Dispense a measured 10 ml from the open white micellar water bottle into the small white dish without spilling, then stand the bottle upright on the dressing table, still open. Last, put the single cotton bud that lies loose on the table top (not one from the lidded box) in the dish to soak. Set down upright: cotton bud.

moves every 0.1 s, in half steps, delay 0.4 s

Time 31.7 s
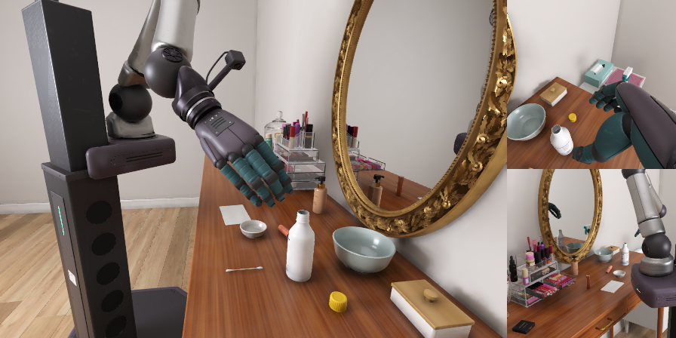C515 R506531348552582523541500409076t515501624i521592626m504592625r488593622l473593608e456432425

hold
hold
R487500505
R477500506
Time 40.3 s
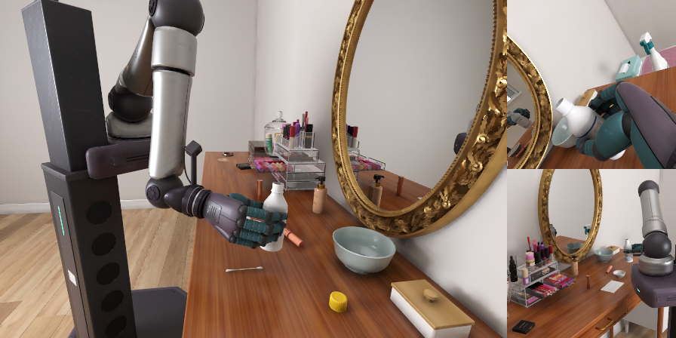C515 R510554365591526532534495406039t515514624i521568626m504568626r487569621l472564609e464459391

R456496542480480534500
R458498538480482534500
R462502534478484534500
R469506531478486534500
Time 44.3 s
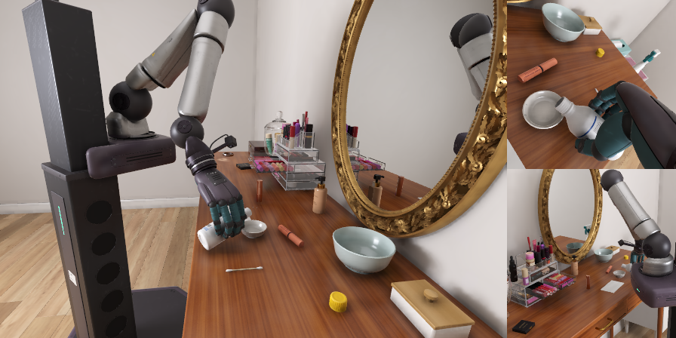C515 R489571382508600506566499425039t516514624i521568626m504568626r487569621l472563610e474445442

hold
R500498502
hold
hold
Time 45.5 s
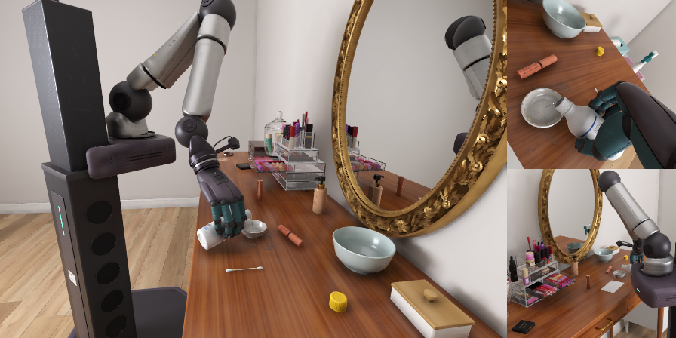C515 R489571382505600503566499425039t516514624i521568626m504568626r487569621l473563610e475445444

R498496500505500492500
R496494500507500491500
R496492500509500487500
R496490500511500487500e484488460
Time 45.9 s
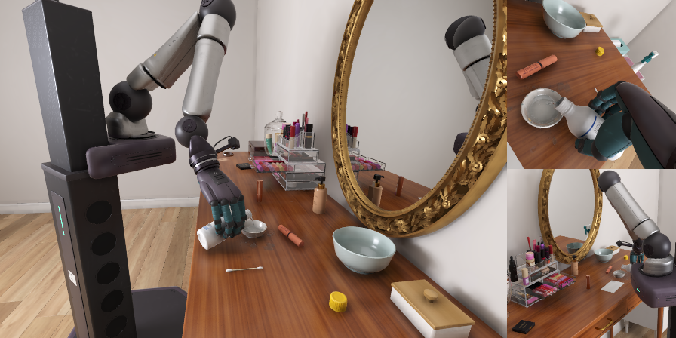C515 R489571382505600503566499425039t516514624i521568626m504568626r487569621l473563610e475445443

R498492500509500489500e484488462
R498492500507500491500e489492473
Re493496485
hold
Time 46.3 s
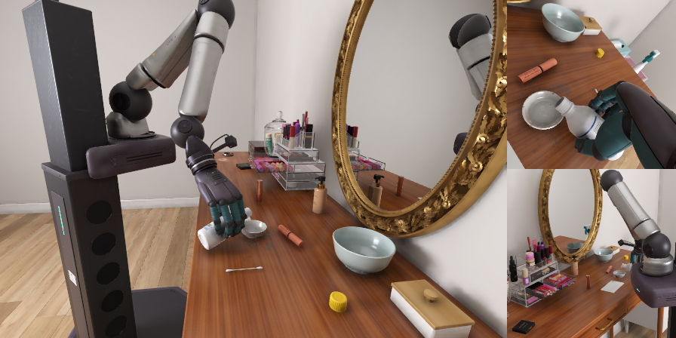C515 R489570382511599508566499425039t516514624i521568626m504568626r487569621l473563610e474444438

hold
hold
hold
hold
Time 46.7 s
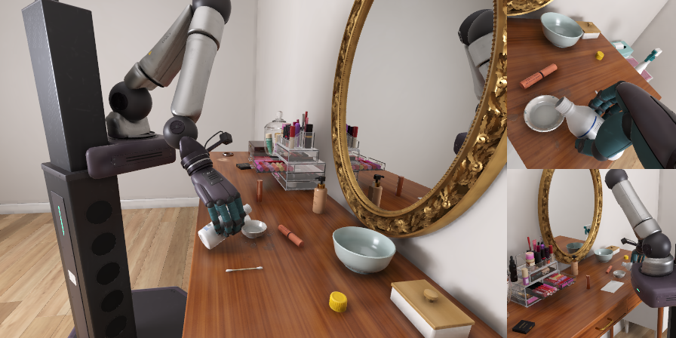C515 R489569382516598512566498425039t516514624i521568626m504568626r487569621l472563610e472443435

R498500500
hold
hold
hold
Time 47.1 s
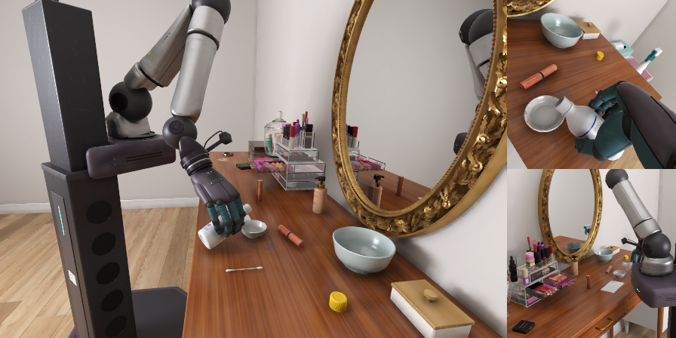C515 R489569382516598512566498425039t516514624i521568626m504568626r487569621l472563610e472443435

hold
hold
hold
hold
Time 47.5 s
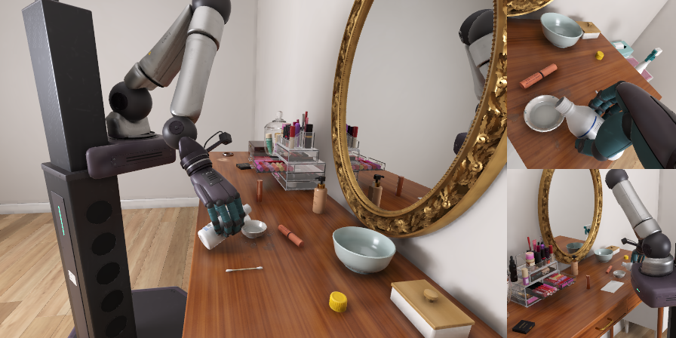C515 R489569382516598512566498424039t516514624i521568626m504568626r487569621l473563610e472443435

hold
hold
hold
hold
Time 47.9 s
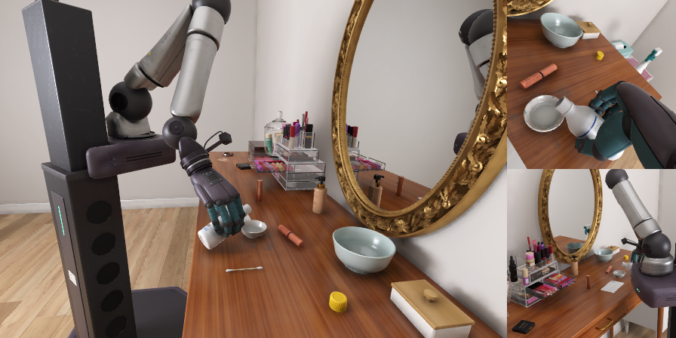C515 R489569382516598512566498424039t516514624i521568626m504568626r487569621l473563610e472443435

hold
hold
hold
hold
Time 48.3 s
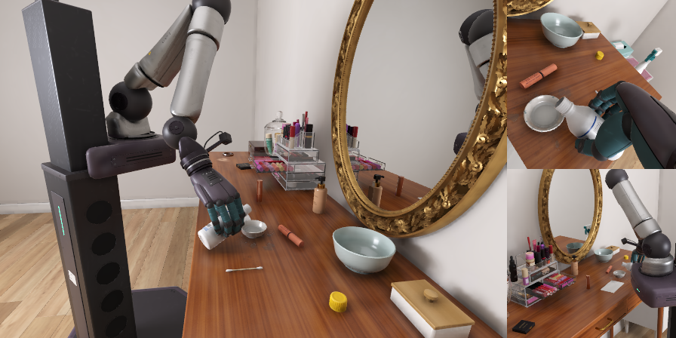C515 R489569382516598512566498425039t516514624i521568626m504568626r487569621l472563610e472443435

hold
hold
hold
R498494500504500496500
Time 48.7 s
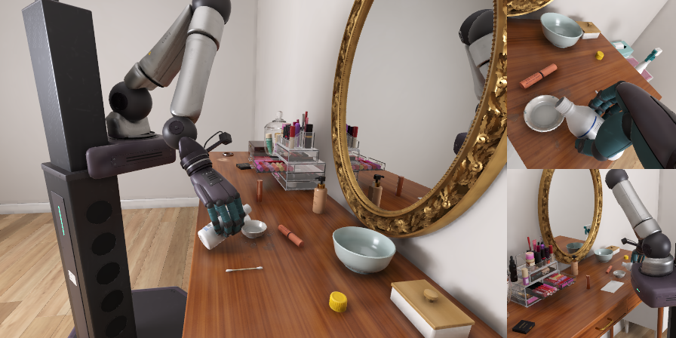C515 R489569382516598512566498424039t516514624i521568626m504568626r487569621l472563610e472443435

R498488500509500491500
R498480498514500483500
R498474498518500478500
R496468498523500472500
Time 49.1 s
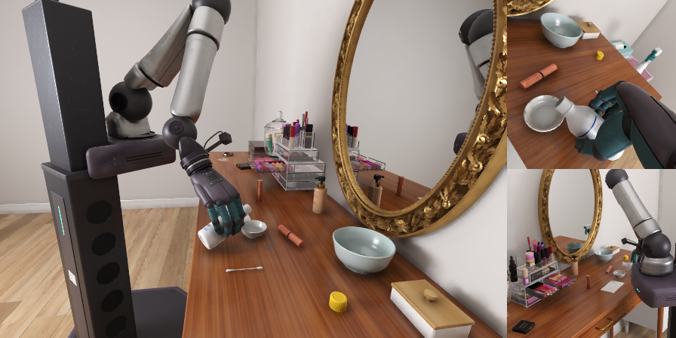C515 R489569382516598512566498425039t516514624i521568626m504568626r487569621l472563610e472443434

R496462498526500466500
R498462498528500465500
R502464496528502463500
R507468491528504463500
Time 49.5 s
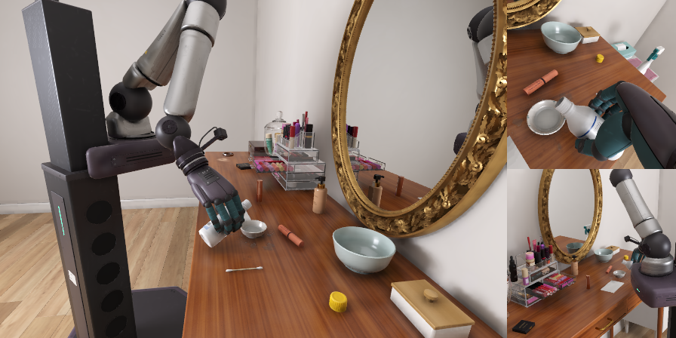C515 R489565382528593522565498424039t516514624i521568626m504568626r487569621l473563610e468440426

R514474485526506462500
R521480476524510462500
R527486473524512462500
R533492467524514464500
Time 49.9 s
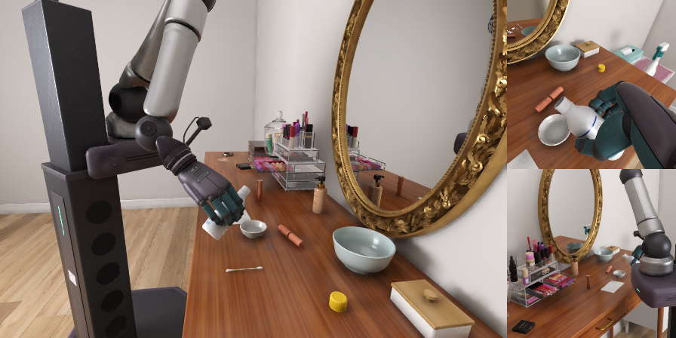C515 R490559382545582535564497424039t516514624i521568626m504568626r487569621l473563610e464441415

R538496464522516464500
R542498460520518464500
R544500458520522464500
R547500456518524466500
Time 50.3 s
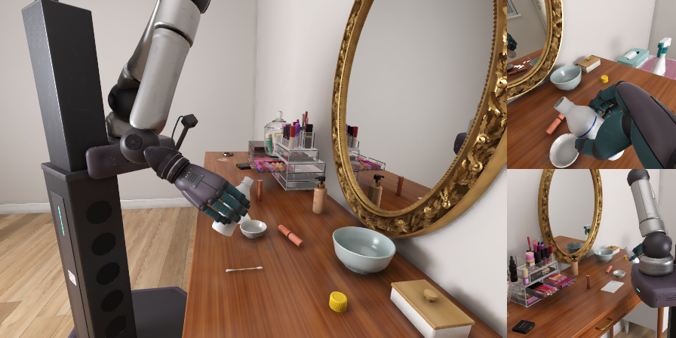C515 R495555378564564543559495419039t516514624i521568626m504568626r487569621l473563610e463447404

R551502457515528467500
R553504455513532471500
R555504455511536475500
R557504455508540479500e509526489
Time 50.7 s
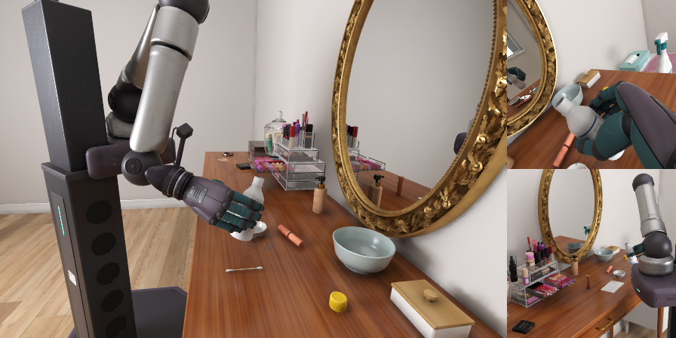C515 R503554371581542541548494413039t516514624i521568626m504568626r487569621l473563609e464455395

R554508459508540483500e509524491
R550520467505536488500e487528467
R543532474505528492500e453540431
R530540483503518494500e451548429
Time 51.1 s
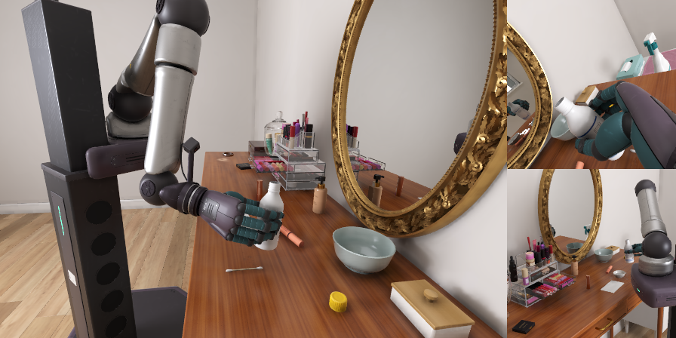C515 R513554362593525527529494405039t516514624i521568626m504568626r487569621l473563610e466462391

R519542492e473552449
R510538499
R504530502
hold
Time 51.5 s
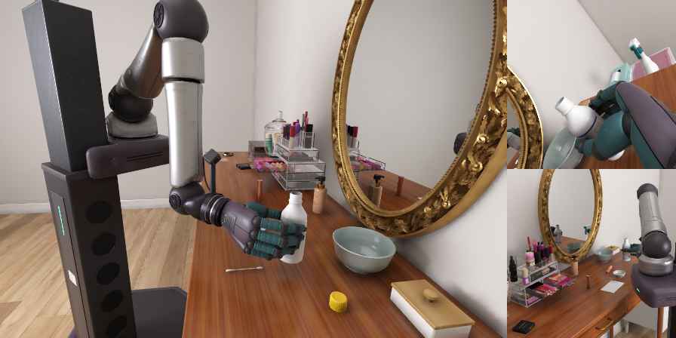C515 R523558355598517508509496400039t516514624i521568626m504568626r487569621l473563610e461468382

hold
R500500502
hold
hold
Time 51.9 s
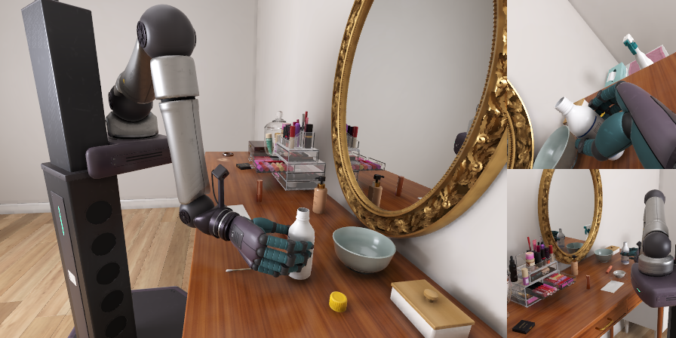C515 R524565354599516506507497400039t516514624i521568626m504568626r487569621l473563609e460474379

hold
Rt500521497i499489497m500493498l500499500
Rt500507499i500496499m500498499r500499500
Rt500499500i500501500m500501500r500501500l500501500
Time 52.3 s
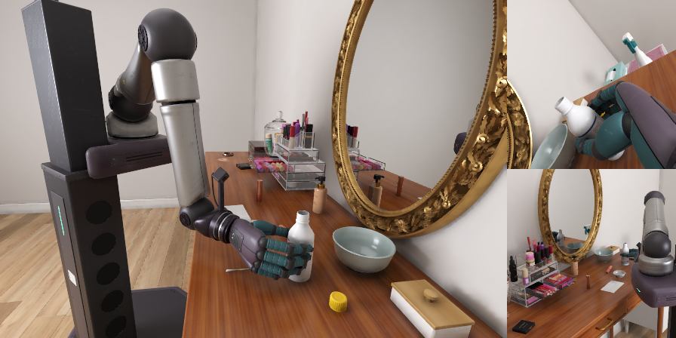C515 R524565355599516506507496400039t517514624i521568626m504568626r487569621l473563609e461475379

Rt500497500i500503500m500503500r500504500l500504500
Rt499496500i500505500m500505500r500506500l500506500
Rt498491499i500517499m500517499r500513500l499519501
Rt498493500i500513500m500513500r500511500l499518500
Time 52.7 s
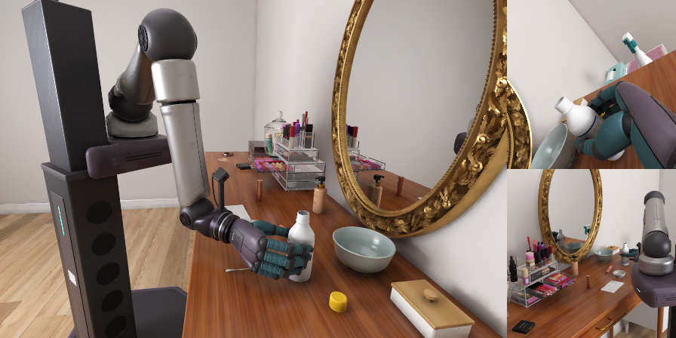C515 R524565355599516506507496400041t517513624i521568626m504568626r487569621l473563610e461475379

Rt499500500m500508499r500508500l500514499
R496498502t499499500i500507500m500507500r500509500l501511498
R486494501t500497500i500508500m500509500r500510500l501510497
R470490499e501488506
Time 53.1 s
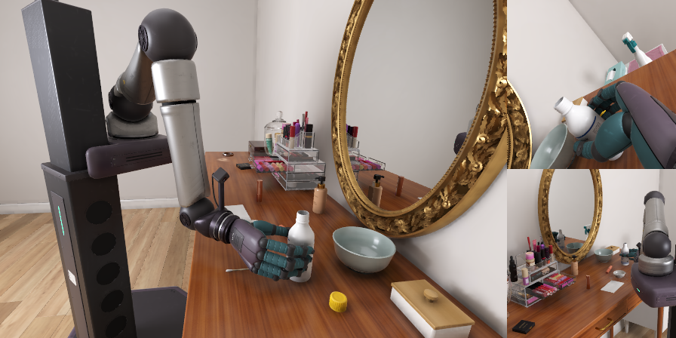C515 R524565355598516506507497400060t516505624i521580626m504580626r487579621l472577611e461475379

R452484499e505482513
R440478500500500502500l499503499e501474514
R432464499499500508500e501452528
R430450497498500516500e498428542
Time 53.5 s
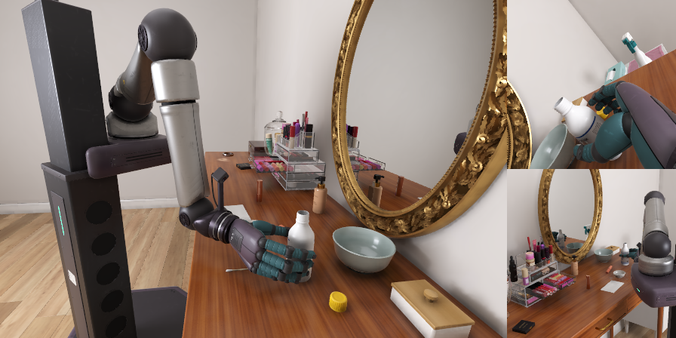C515 R523565354599516506507497400073t515503624i521590626m504590626r487591621l473592608e460474379

R440434498498500524500e505406569
R454428499497500528500e498394580
R468430499497500528500
R476442500498500524500
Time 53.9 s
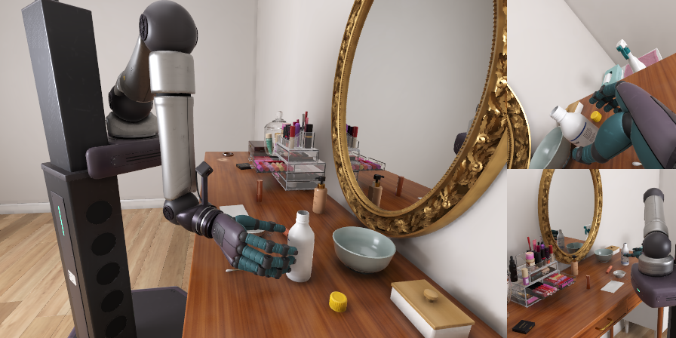C515 R513561354598519506507497400076t515501624i521592626m504592626r487592621l472593608e461466384

R484462500498500516500
hold
hold
hold
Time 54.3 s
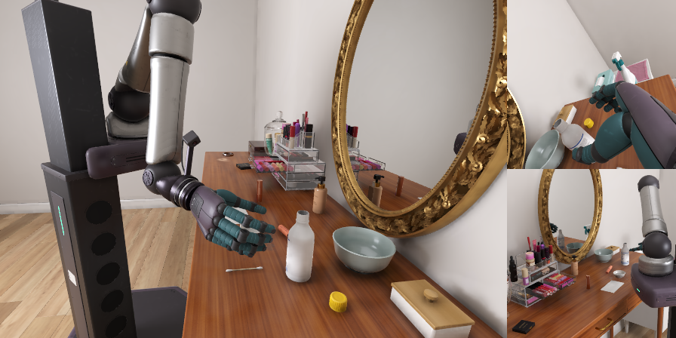C515 R505550353594534506508496400076t515501624i521592626m504592626r487593621l472594608e459449396

hold
hold
R502498502
hold
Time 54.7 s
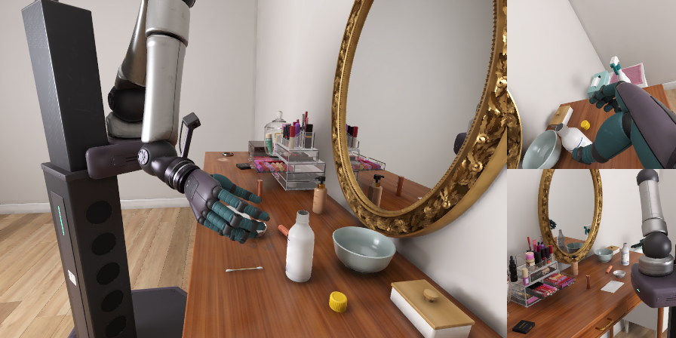C515 R503547353592539506508496400076t515501624i521592626m504592626r487593621l472594608e457446399

hold
hold
Ri500501500
R500498500t500499500i499503500m500494499r500499500
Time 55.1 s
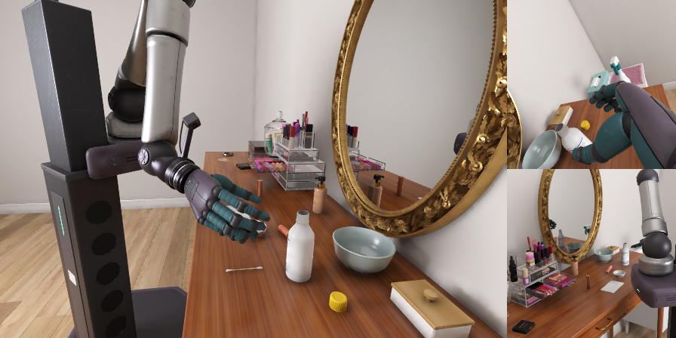C515 R503546353592539506508496400076t515501624i521592626m504592626r487593621l472594608e457446399

Rt500495500i497507500m500477491r500484497l501493502
Rt500490500i496510499m501457470r501457480l504468500
Rt500489499i495510498m502461456r502453460l507447479
Rm502478464r502469452l505456454
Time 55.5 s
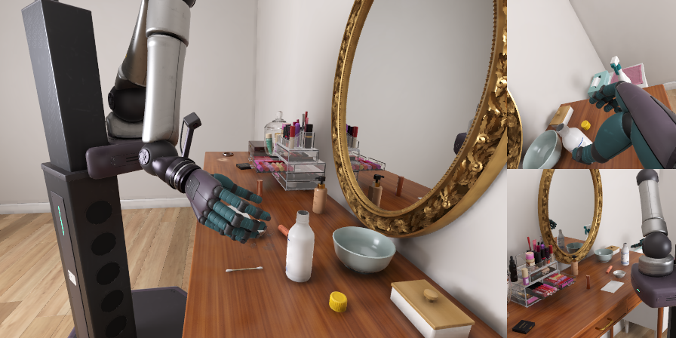C515 R504546353592539506508496400077t515501624i521592626m504592626r487592621l472594608e457446399

Rr502489470l502481457
Rm500498493r501498489l500499476
Rm500500495r501500498l500503492
R498500502500500502500t500505501i500495502r500501495l500501495
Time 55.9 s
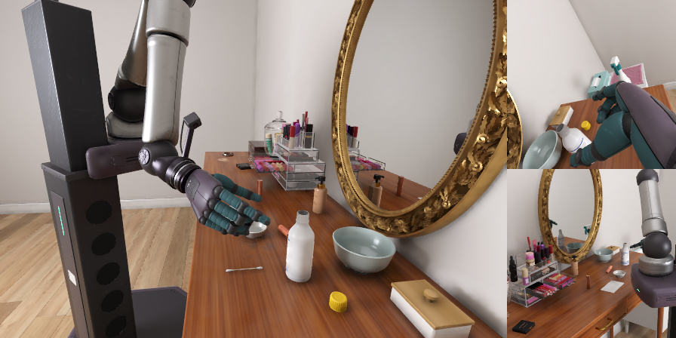C515 R504546353592539506508496400071t515490624i516605624m506546588r489544591l478546598e457446399

R496504504499500510500t500511501i500489502
R491508505498500518500t500514501i500489501r500500497
R487514507497500528500t500512497i500488496
R485518507496498536500t500510492i500489491
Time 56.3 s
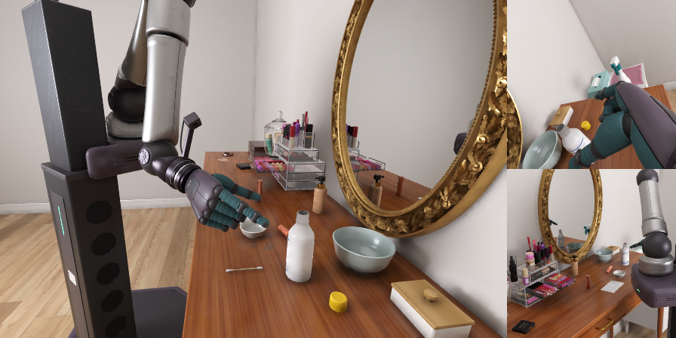C515 R504546353592539506508496400071t515488623i515606624m506543575r490540570l479539562e457446399

R483522508498498542500t501512483i501487483
R483524508497498546500t500510485i501489486
R483524508495498548500t500511490i501490492
R483526508495498548500t500511496i501490498
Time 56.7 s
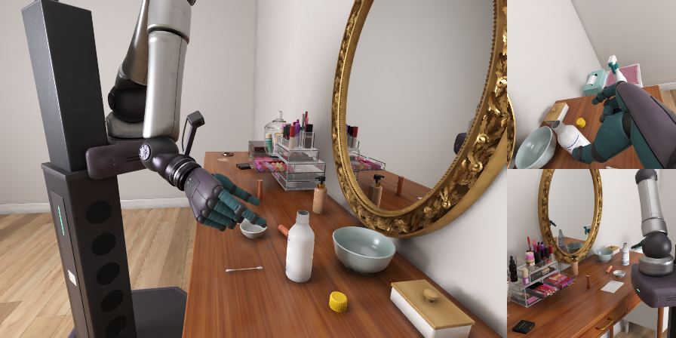C515 R502549354587550506509496400047t515505623i515589623m506544574r490540566l478539559e457442404

R483528506495498548500t501512499i501488500
R485530507495498546500t501509500i500495500e532498558
R487532507495498546500i501495500e546510565
R489534507496498544500t501503500e555522568
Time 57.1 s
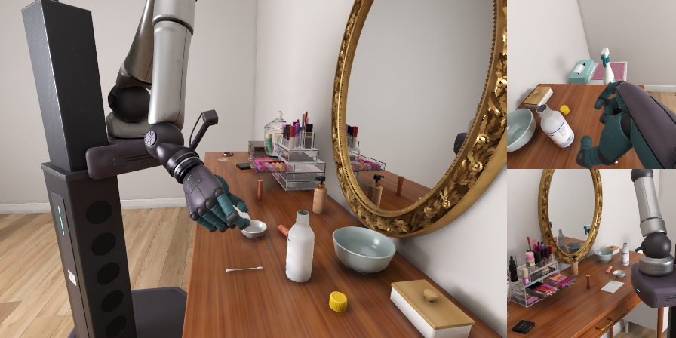C515 R499554355570571505511497401025t516519607i516574608m506544574r490540566l478539559e458438412

R491534505496500542500t500495499i501497499e558530566
R493538505496500542500t500500498i501493497m500500498r500500498l501501499e560538562
R495540506496500540500t500501500i500499500m500500501r499500500l501500500e559544556
R495544506496498540500t500505499i500497499m500500499r500500499l500500499e557550550
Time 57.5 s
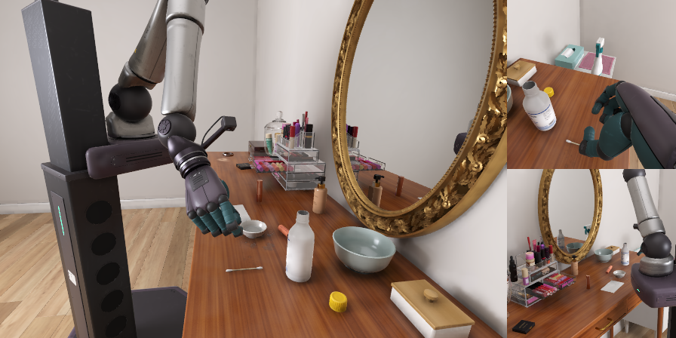C515 R495560356547588504513497401010t517530607i518565608m506544574r490540566l478539559e465440422

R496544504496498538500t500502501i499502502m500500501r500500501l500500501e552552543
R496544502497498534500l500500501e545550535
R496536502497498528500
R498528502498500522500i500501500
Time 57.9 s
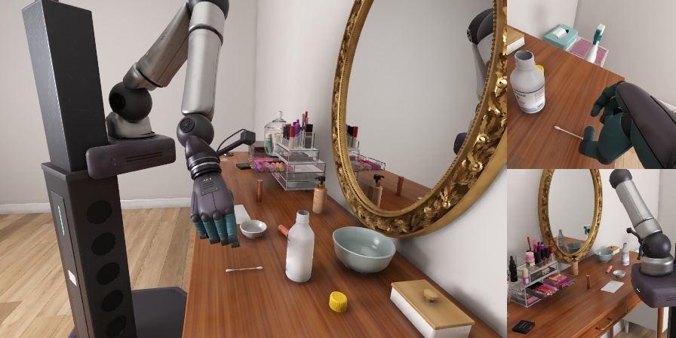C515 R493567357524597502514499401007t517530606i518561607m506543574r490540565l479539559e475446432

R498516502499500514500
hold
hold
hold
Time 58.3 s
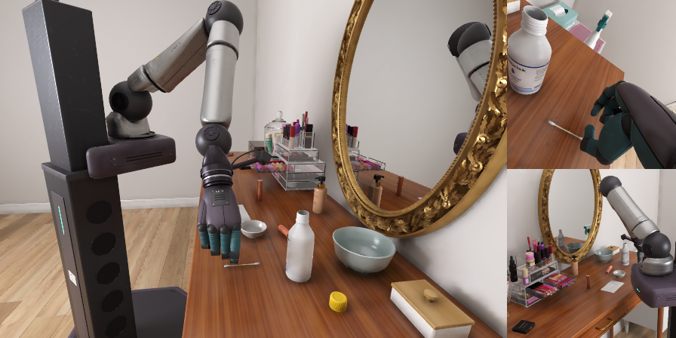C515 R492575357505600501516500401007t517531606i518562608m506543574r490540566l479539560e481454437

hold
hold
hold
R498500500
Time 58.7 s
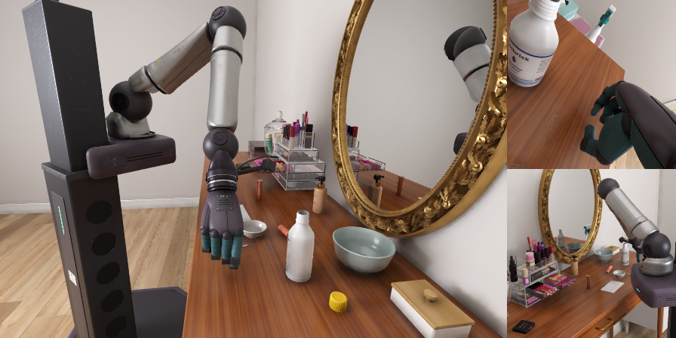C515 R492577357500600500516500401007t517531606i518563608m506543574r490540566l479539560e482455437

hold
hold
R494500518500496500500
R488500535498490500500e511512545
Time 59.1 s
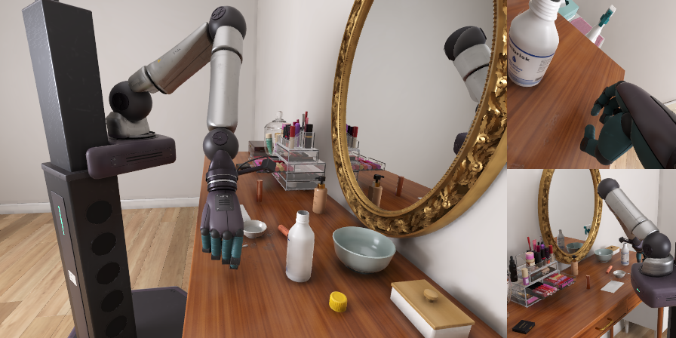C515 R492577357500600500516500401007t517531606i518563608m506543574r490540566l479539560e482455437

R484500557498484500500e517522574
R481502570500482500500e519532594
R480506576500480500500e516540598
R479512572500482500500e515546594
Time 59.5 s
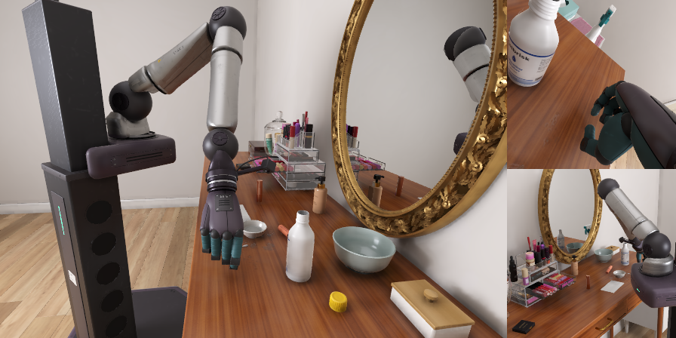C515 R491577358500600500517500401007t517531606i518563608m506543574r490540566l479539560e483455440

R485524551500488500500e517552566
R491536525e522562542
R497536508e522560524
R498528502e516550518
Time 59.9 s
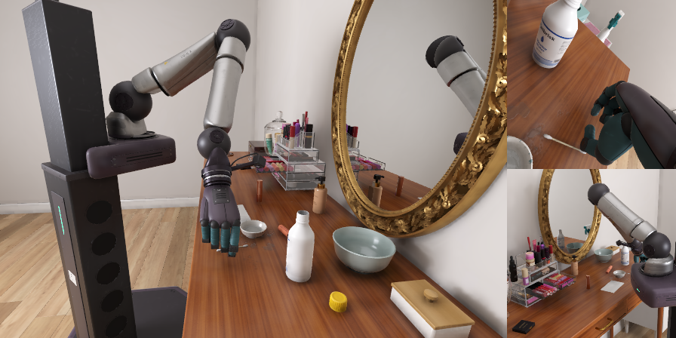C515 R488578370500600500528500404007t517531606i518563608m506543574r490540566l479539560e486462456

R498516500
hold
hold
hold
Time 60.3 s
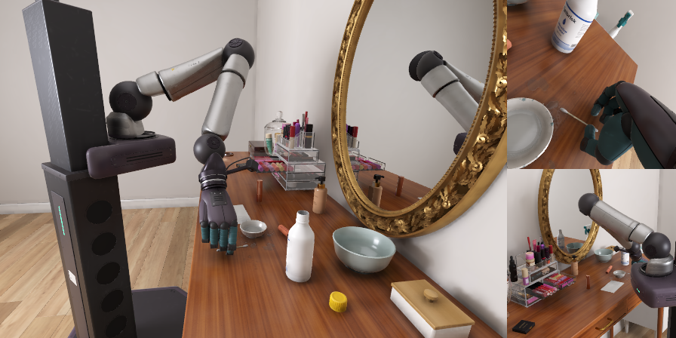C515 R487583375500600500531500405007t517531606i518563608m506543574r490540566l479539560e489472463

hold
R500502500t500505500i500496501
hold
hold
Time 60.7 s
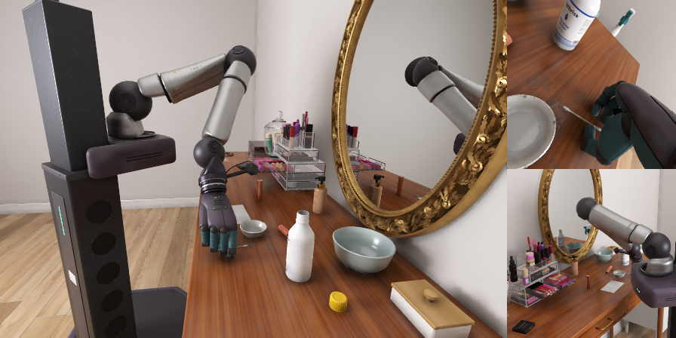C515 R487584375500600499531499405007t517531606i518562607m506543574r490540566l479539560e490473463

Ri500495500
Rt500501500
Rt500501500i500495500
Rt500497500i500496500
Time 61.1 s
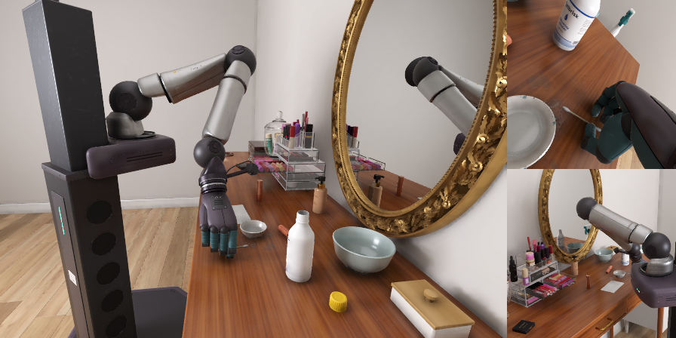C515 R487584375500600499531499405001t517535606i518559608m506543574r490540566l479539560e490473463

Ri500496500
Rt501500500i500500501
R498502502t500504499i500499499m500500499r500500498l500500498
Rt500505498i500498499m500500497r500500497l501500497
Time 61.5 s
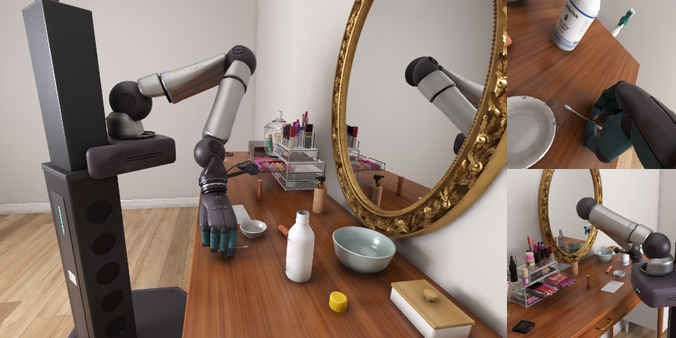C515 R487584375500600499531499405000t517537606i519555607m506543574r490540566l479539560e490473463

R498496502r500500497
R498490500t500502499m500500497r500500497l501501497
R498482500i500498500m500500497r500500497
R498478500t500502500m500500497r500500497l500500498
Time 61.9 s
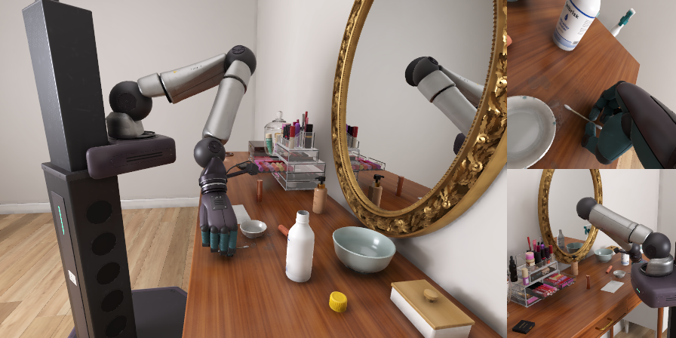C515 R487584375500600499531499405000t518537606i519553607m506543573r490540565l478539559e490473463

R498476500m500500497r500500497l500500498
R498474500500498500500t501503500i501498499m500500497r500501498
R498472500t501503499i501497498m500500497r500501498l500501498
R498472500m500501498
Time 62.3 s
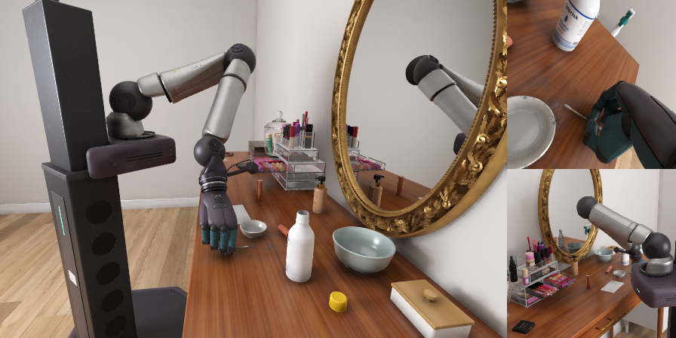C515 R487582375500600500531500405000t517539605i519552607m506544569r490540561l479540555e488470463

R498478500t500503499r499501499l500501499
hold
Rr500502499
hold
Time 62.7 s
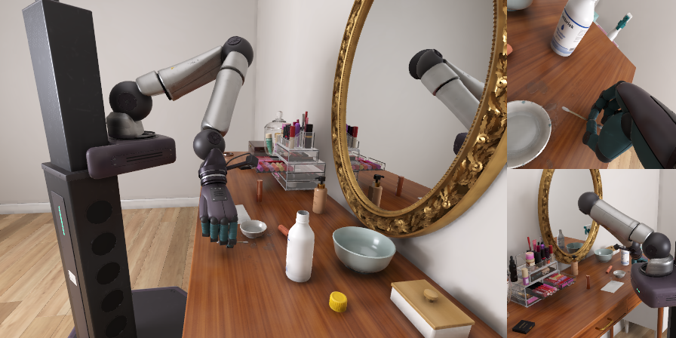C515 R487578375500600500532500405000t518539606i520552607m506544565r490541558l479540553e486465462

hold
R505488509500492500500
R512476517500484502500
R519464528498474504500
